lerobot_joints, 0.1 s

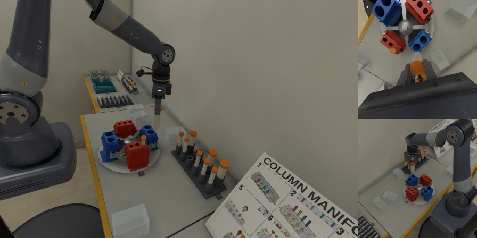R joints 2 28 90 0 62 28, 489 -14 1026, 0 -1 -100, 50 87 0, 33. Torso joints 540. Base. Camera 195 -583 1363, 50 70 -50, 85 -50 15
{"j1.pos": 1.7, "j2.pos": 27.9, "j3.pos": 89.6, "j4.pos": -0.4, "j5.pos": 62.2, "j6.pos": 28.3, "grip.pos": 30, "t1.pos": 539.9, "forward.pos": 0.0, "left.pos": 0.0, "turn_left.pos": 0.0}

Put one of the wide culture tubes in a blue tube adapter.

{"j1.pos": 0.2, "j2.pos": 26.5, "j3.pos": 92.8, "j4.pos": -0.2, "j5.pos": 60.7, "j6.pos": 29.7, "grip.pos": 25, "t1.pos": 539.9, "forward.pos": 0.0, "left.pos": 0.1, "turn_left.pos": 0.0}
